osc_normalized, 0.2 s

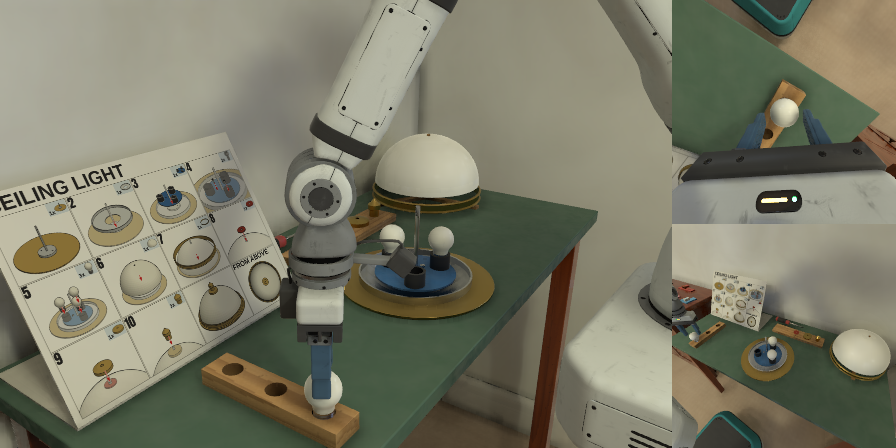R 392 305 81, 0 0 -100, -64 77 0, 53. Base. Camera -10 744 497, 61 -70 -37, -76 -65 -1

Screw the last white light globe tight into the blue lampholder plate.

[-0.002, -0.002, -0.071, 0.000, 0.000, 0.000, 0.03, 0.000, 0.000, 0.000]
